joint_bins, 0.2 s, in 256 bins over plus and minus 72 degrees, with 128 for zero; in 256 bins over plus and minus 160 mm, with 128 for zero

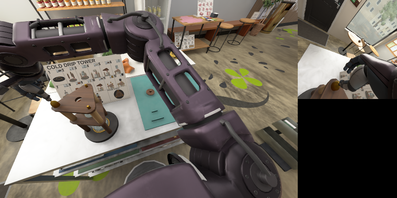R joints 110 2 -93 85 88 -59 37, 479 189 1131, 1 -1 -100, 64 77 0, 26, tips 13 20 104, 21 59 105, 6 59 105, -8 34 55, -18 32 50. Torso joints 682. Base. Head -28 52. Camera 118 -35 1396, 55 -29 -78, -46 -89 0

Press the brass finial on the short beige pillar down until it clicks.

127 128 127 129 127 129 129 82 128 128 128 128 128 128 128 128 128 128 128 128 128 128 128 128 128 128 128 128 128
